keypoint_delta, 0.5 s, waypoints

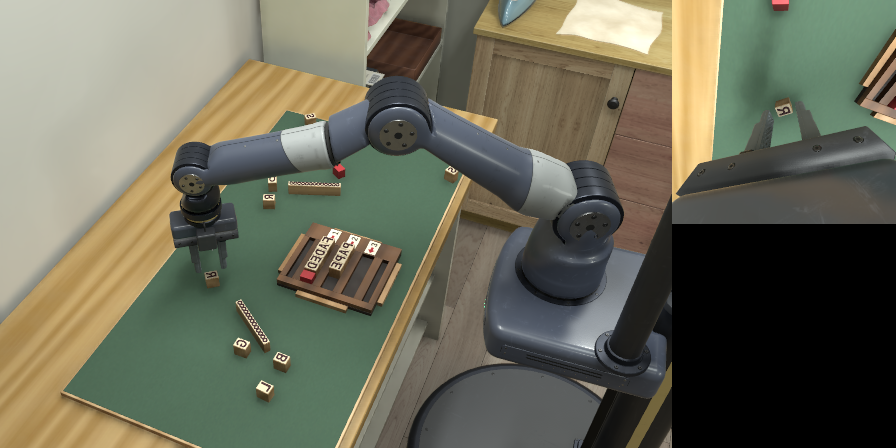R -222 1014 939, 0 100 0, 97 0 23, 35. Base. Camera 1079, 0 70 72, 100 -1 0

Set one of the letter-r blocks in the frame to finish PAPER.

R499525499500499498499499502 B500500500
